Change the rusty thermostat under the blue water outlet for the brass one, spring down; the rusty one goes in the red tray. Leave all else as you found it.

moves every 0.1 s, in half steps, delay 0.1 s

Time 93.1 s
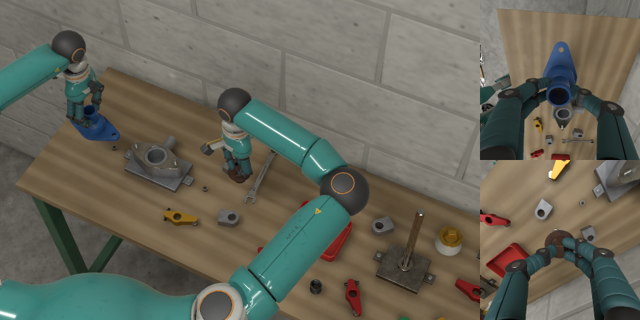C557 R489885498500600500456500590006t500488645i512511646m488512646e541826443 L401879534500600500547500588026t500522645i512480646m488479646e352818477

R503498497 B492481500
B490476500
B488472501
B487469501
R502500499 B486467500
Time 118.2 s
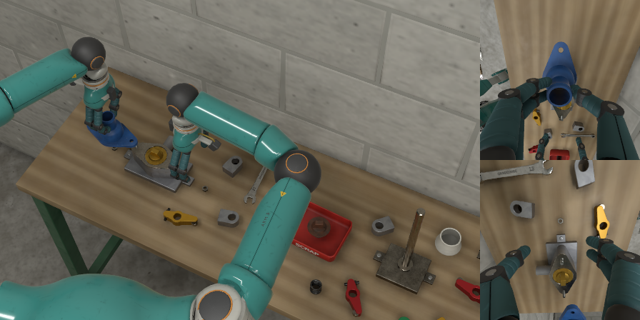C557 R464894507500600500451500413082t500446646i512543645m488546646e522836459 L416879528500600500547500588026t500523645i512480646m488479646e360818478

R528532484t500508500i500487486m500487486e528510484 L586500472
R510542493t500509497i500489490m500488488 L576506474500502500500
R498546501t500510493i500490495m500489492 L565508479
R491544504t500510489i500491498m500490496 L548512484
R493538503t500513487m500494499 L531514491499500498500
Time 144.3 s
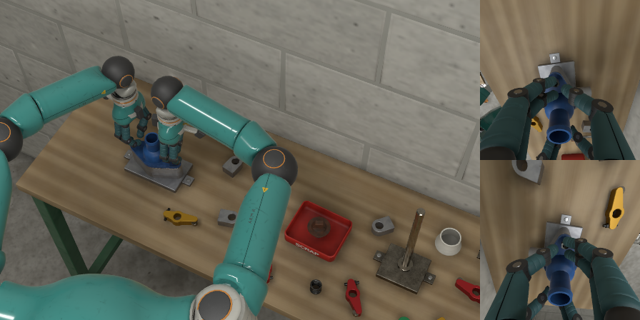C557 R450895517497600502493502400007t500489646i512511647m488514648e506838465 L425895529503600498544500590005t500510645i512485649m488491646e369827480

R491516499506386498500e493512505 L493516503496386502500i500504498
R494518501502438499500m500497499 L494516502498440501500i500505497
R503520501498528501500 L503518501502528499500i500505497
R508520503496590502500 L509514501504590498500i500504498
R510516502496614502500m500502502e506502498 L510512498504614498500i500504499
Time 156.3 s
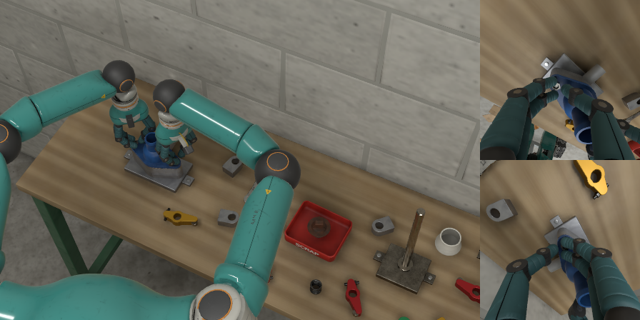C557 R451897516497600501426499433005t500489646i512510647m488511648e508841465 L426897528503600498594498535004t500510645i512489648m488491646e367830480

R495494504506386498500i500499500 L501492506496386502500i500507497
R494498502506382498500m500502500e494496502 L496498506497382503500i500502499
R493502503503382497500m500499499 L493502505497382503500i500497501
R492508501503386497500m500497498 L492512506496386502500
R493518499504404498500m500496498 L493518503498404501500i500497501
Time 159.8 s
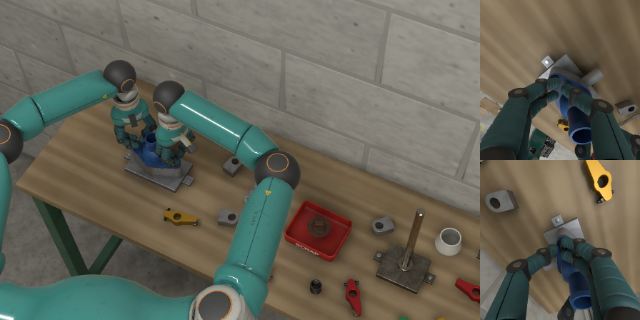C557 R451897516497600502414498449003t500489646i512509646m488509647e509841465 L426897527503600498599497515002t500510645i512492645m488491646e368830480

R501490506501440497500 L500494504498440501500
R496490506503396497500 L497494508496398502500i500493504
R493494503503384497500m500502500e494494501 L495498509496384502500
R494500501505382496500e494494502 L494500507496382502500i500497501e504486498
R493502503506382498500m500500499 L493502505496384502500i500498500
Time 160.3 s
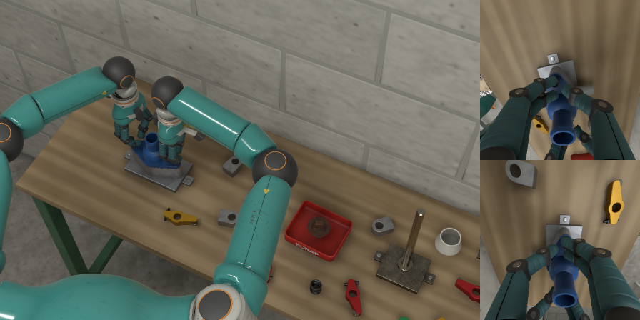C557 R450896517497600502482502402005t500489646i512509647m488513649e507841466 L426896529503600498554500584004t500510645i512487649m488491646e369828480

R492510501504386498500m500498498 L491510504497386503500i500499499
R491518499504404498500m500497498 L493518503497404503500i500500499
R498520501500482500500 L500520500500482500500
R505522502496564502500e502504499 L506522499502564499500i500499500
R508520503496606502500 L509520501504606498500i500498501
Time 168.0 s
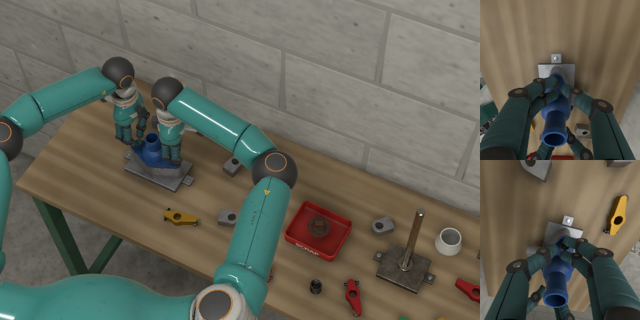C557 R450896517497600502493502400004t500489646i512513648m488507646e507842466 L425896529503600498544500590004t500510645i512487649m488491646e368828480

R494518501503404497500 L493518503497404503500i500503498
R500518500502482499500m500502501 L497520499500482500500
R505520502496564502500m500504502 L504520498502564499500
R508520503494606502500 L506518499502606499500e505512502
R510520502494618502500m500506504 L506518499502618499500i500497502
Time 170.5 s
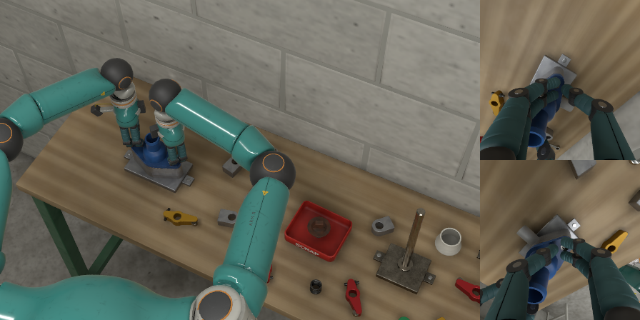C557 R449897516497600502520503402002t500489646i512509647m488507645e506843466 L425898529503600499517501599001t500510645i512493645m488491646e369828480

R508520503494616502500m500504503e508506499 L506518499504618498500e503514501
R509518501496620502500 L506516498503620497500i500496503e496508502
R510514498496620502500i500501500m500507504 L504516494503620497500i500495504
R509510496494616502500i500502501m500507504 L502512495504618498500i500494504
R507504495494598502500i500503501 L502508495502600499500
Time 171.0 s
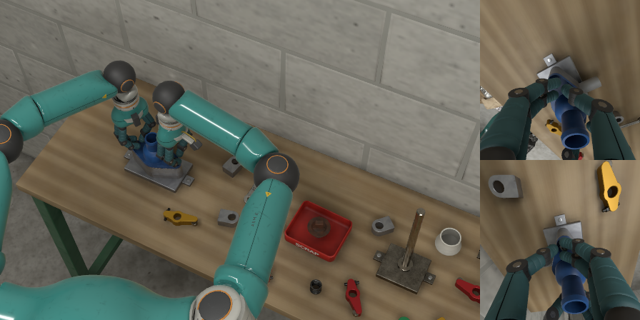C557 R451898516496600502423499436001t500489646i512507646m488507645e508844465 L426898527503600499595498531001t500510645i512493645m488491646e368830480

R504496498497522499500m500508504 L501500502499522498500i500494504
R500490504503438497500i500503501e494488502 L501492506497438499500i500494504
R496490506505396496500i500501501e494486501 L497492508496398502500
R493494505503386497500e490492502 L494496507496386502500
R492498501503384497500i500499500m500501500e490498502 L494498507496382502500i500502498
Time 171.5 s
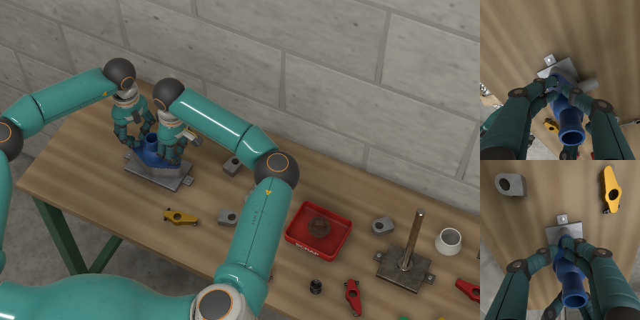C557 R450896517497600502460501408006t500489646i512510647m488514649e507842465 L426896529503600498571499570005t500510645i512487649m488491646e368828480

R492504501504382498500m500497498e493502503 L493504505496382502500i500504498
R492510501504384498500m500496498 L493510505497386503500i500503498
R493520499503402497500 L492520501497404503500
R498520501502482499500m500498500 L498518501500482500500
R505522502498564501500 L504518500501564497500
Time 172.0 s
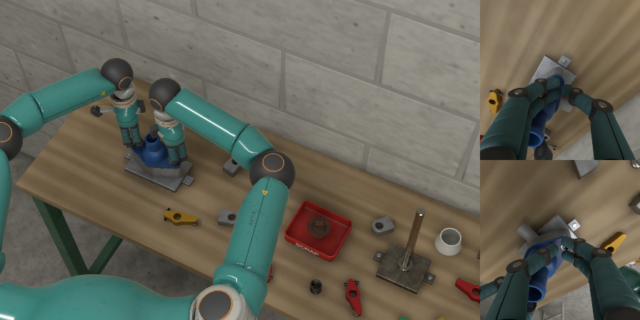C557 R449897517497600502537503407003t500489646i512510647m488508645e506843466 L425898529503600499500501600002t500510645i512492645m488491646e368827480

R508522503496606502500e507508497 L507518501502606499500
R508520503494618502500e507504497 L508518499502618499500
R509518501494622502500m500505503e511506495 L507516497504622498500i500496503
R510512498496620502500m500506503e513506495 L506514493503620497500i500495504
R509510496496616502500m500507503e510504498 L504512494501618497500
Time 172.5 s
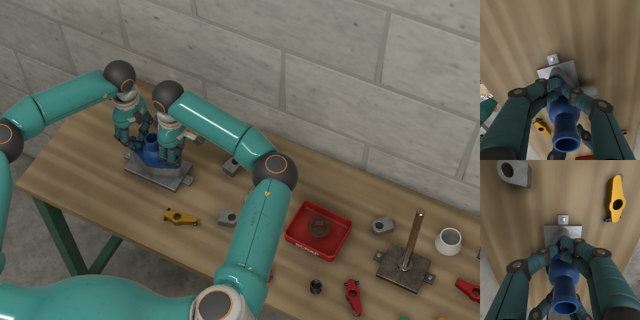C557 R450898516497600502438500421001t500489646i512508646m488506645e508844465 L426898528503600499586498550001t500510645i512493644m488491646e368830480

R509504496496598502500m500508504 L502506495501600497500i500494505
R504496500497522499500i500502501 L502500499500522500500
R500490504501440497500m500508504 L501492506498438501500i500494504e506486498
R495490504503396497500m500506502 L497494508496396502500e507484497
R495494504505384496500 L494496507496386502500
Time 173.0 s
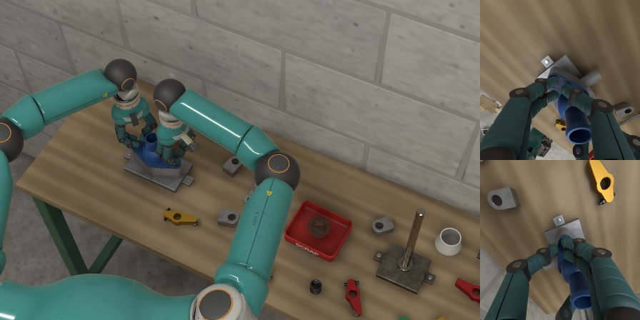C557 R451897517497600502442500419005t500489646i512510647m488513649e508843465 L426896528503600498584499554004t500510645i512488649m488491646e368829480

R493498503505382496500i500499500m500502500 L496498506496384502500i500502498
R493502503504382498500m500498499 L494502507496382502500
R492510501504386498500m500496498e494500502 L493512505497386503500i500503498
R493518499504406498500m500496498 L492520501497404503500
R498522501502482499500m500497499 L500518500500482500500
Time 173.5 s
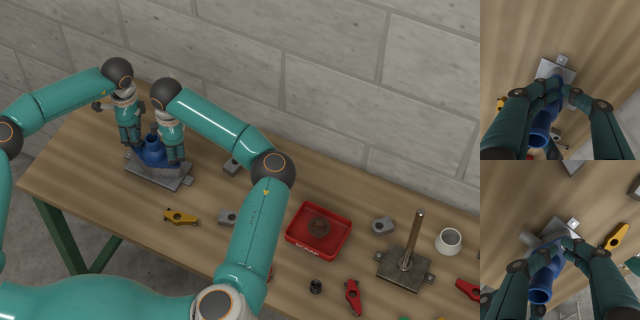C557 R449897517497600502540503408004t500489646i512509647m488510646e506843466 L424897529503600498497502600002t500510645i512492646m488491646e369827480

R505522502498564501500 L504518500502564499500
R508520503494606502500 L506518499502606499500
R508518503494618502500m500502503e506506498 L508516499503618497500i500497502
R509518501494620502500m500503504e509502496 L507516497503622497500i500496503
R510514498496620502500i500501500m500506504e513502495 L505514496504622498500i500495504
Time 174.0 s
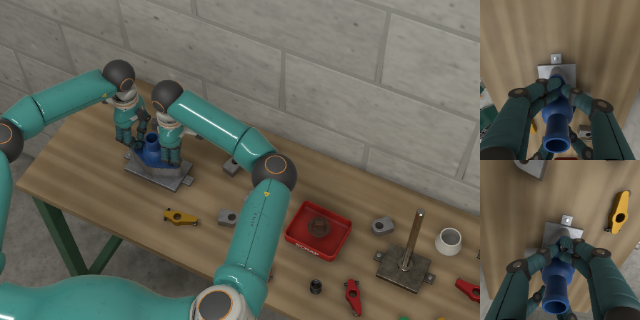C557 R450898516497600502457500410001t500489646i512508646m488506645e507844465 L426898528503600499574498568001t500510645i512493644m488491646e368830480

R509510496496618502500e510504498 L504512494502618499500i500495504
R507506495494600502500m500507504 L502508495501598497500i500495504
R504496498497520499500i500503501m500507504 L500500500499520498500i500494504e497492499
R499488503501436497500m500508504 L499490503498438501500
R486478493503396497500i500501500 L491480495496396502500
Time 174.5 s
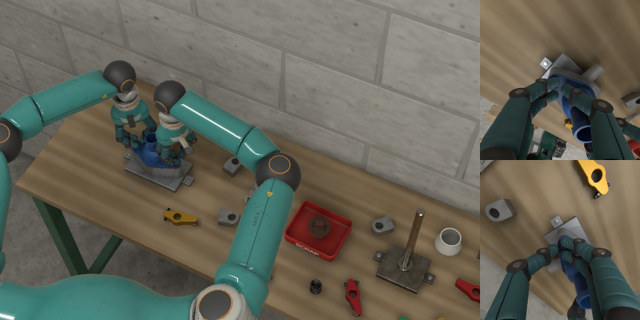C557 R451897516497600502426499433004t500489646i512510647m488510648e508843465 L426897528503600498594498535004t500510645i512489648m488491646e368829480

R477472482503394497500m500504501 L484474483496394502500i500500499
R480480484504432498500i500499500m500500499 L487482486498434501500i500503498
Rm500497498 L496494495500476500500
R501502502500496500500m500496498
hold
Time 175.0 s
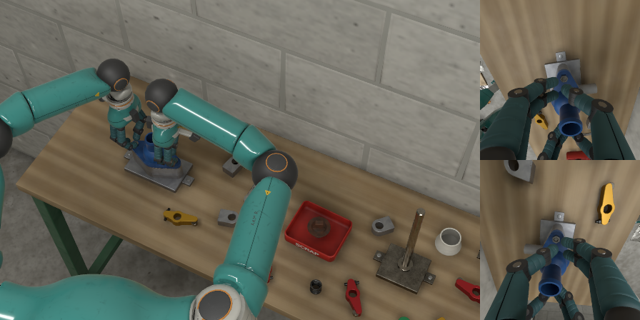C557 R448893514497600502469501405004t500489646i512510647m488511648e507842465 L424893525503600499565499576003t500510645i512490647m488491646e364824479

hold
R505514513501454497500e494500502 L504514514498452501500
R512526523503406497500e494506502 L507528527496406502500
R508528518504390498500e496512502 L503532523494390502500
R499522507504402498500e496512502 L496524510496402502500
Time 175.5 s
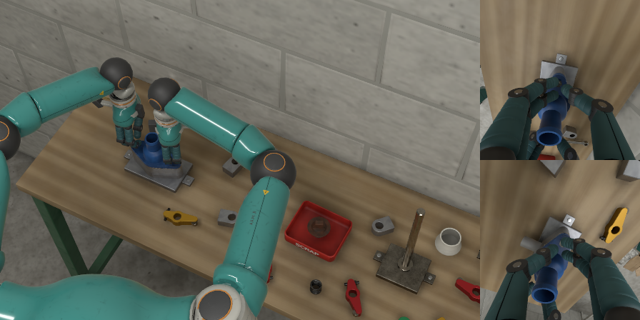C557 R449897517497600502513502401004t500489646i512509647m488510647e506843466 L425897529503600498525501597003t500510645i512490647m488491646e368826480

R498518501500478500500e498510501 L498518501500478500500
R504522500496562502500e502510499 L504520498502564499500
R507520501496606502500m500503502e506508498 L506518499504606498500
R508518503496618502500m500505503e509508496 L506518499504618498500i500497502
R509518501494622502500e508510499 L507518497504622498500i500496503
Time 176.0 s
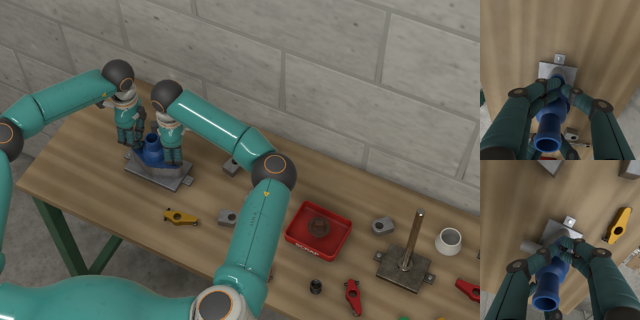C557 R450898516497600502478501402002t500489646i512509647m488506644e507844465 L426898528503600498557499582001t500510645i512494644m488491646e369829480

R508516499494620502500m500506504e508510499 L505516496503620497500i500495504
R507514497494616502500m500507505e506506499 L504512494501618497500i500494504
R507508497496598500500m500508505 L502506495502600499500i500494505
R504498500497522499500m500507504 L502500499500522500500i500493505
R500492504501440497500 L498494505498438501500
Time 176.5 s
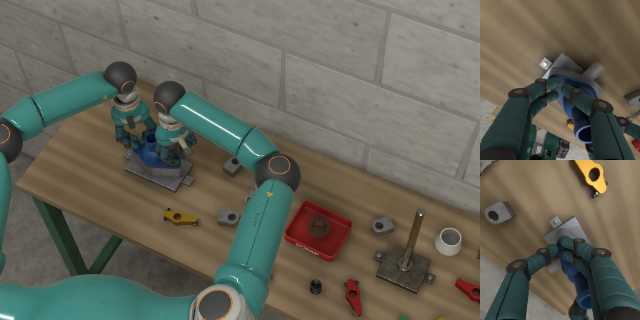C557 R451898516497600502415498447004t500489646i512509647m488510647e509844465 L426897527503600499598498518002t500510645i512492646m488491646e368830481

R496492506503396497500 L497494508496398502500
R493494505505384496500 L495496509496386502500
R492496501506382498500m500501500e493492503 L494498507496382502500
R492500501504382498500m500500499e496492500 L493502505496382502500i500502498
R494508501503386497500m500498498 L493510503496386502500i500503497
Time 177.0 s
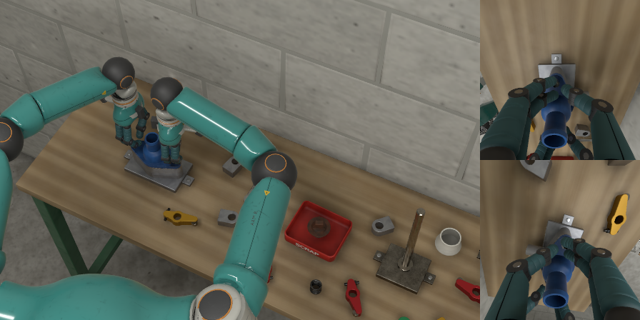C557 R450896517497600502503502400005t500489646i512509647m488513649e506843466 L425897529503600498534501594004t500510645i512487649m488491646e369828480

R493518499503404497500m500497498 L493518503498404501500i500503498
R500522500502482499500m500498499 L498520501500482500500
R505522502498564501500m500499500 L504520500502564499500e508508503
R508520503494606502500 L508520499502606499500e505512502
R510518502494618502500m500502503e506506499 L508518499502618499500
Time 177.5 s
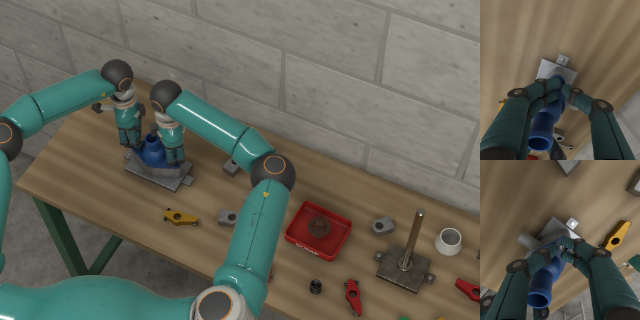C557 R450898516497600502499502400002t500489646i512509647m488507644e506845466 L425898529503600499537500593001t500510645i512493644m488491646e369828480

R509518501496620502500m500503504e509504496 L507516497504622498500i500497503
R508516499496620502500m500505505e509506496 L507516495503620497500i500496503
R507514497494616502500e509506496 L506512493501618497500i500496504
R507510497494600502500m500507505e506504499 L504508494501600497500
R505502502497522499500 L504500500499522498500
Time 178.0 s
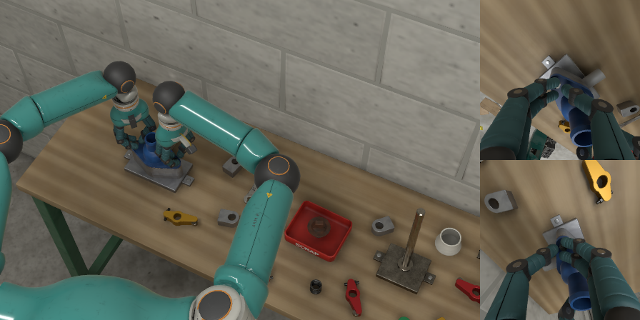C557 R451898515496600502414498450002t500489646i512509647m488506645e509844465 L426897527503600499599497515003t500510645i512490646m488491646e368830480

R502494506501438497500m500508504 L502496506498440501500
R497496508503396497500 L499494509496398502500i500498502
R492498506505386496500m500506502 L497496508496384502500
R491498504505382496500e490494502 L494498507496382502500i500501499
R490502502503382497500m500502500e492492501 L493502505496384502500i500502498
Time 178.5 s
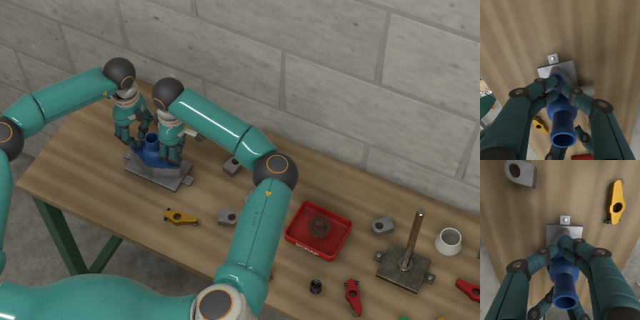C557 R450896517497600502482501402005t500489646i512509647m488513649e507844466 L426896529503600498553500585004t500510645i512489649m488491646e369828480

R492510501504386498500m500500499 L493510505496386502500
R493520499504404498500m500497498 L492520501497404503500
R500518500500482500500m500496498 L498518501501482502500
R507518501498564501500m500496499 L504518500502564499500
R508516503496606502500m500496499e506506498 L506518499501606497500
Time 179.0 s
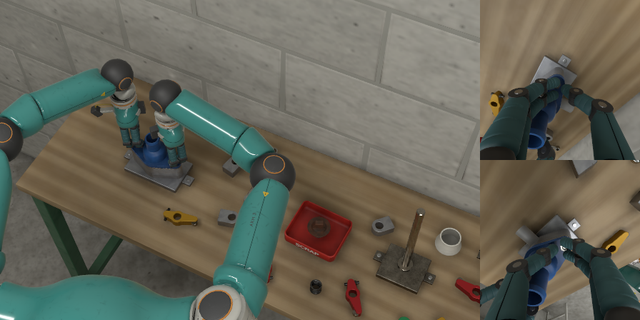C557 R449898516497600502521503402003t500489646i512507646m488512647e506845466 L425898529503600499517501599002t500510645i512492645m488491646e369828480

R510514502494618502500i500503501e507502497 L508518499503618497500i500498502
R511514500494620502500i500505502m500496499e511504495 L507518497504622498500
R510512498494620502500i500506503m500495499e513506495 L505518496504620498500
R510508498496618502500i500507503m500495499 L504514494503618497500i500498503
R508504499496600502500i500508504 L505510496501600497500
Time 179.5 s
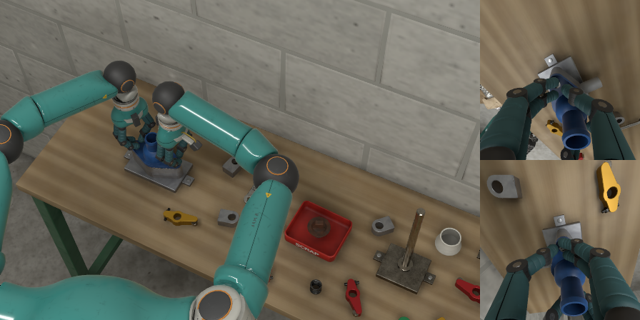C557 R451899515497600502423499436003t500489646i512506645m488511647e508845465 L426898527503600499595498531003t500510645i512490646m488491646e368830480

R505496502498522501500i500508503m500495498 L503502501499522498500
R500486504501438497500i500508503m500494498 L502494506498438501500e503486497
R487476495503396497500 L494482496496396502500i500501501
R478472483505394496500i500499500m500494498 L486474482496394502500i500501500
R483482486504434498500i500496499m500501500e494484502 L487482486498434501500i500501499
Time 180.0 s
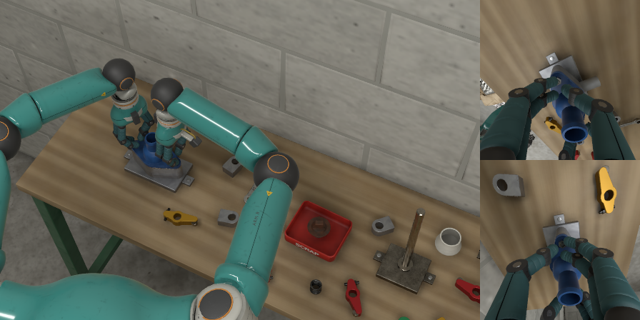C557 R449894514497600502459500409004t500489646i512514648m488506646e507843466 L425894526503600498572499569003t500510645i512489648m488491646e365826480

R493494494500476500500i500496498m500503501 L494496496500476500500i500501499
hold
hold
R506514515502454499500 L504512516498454501500
R511524526504406498500 L507526527496406502500
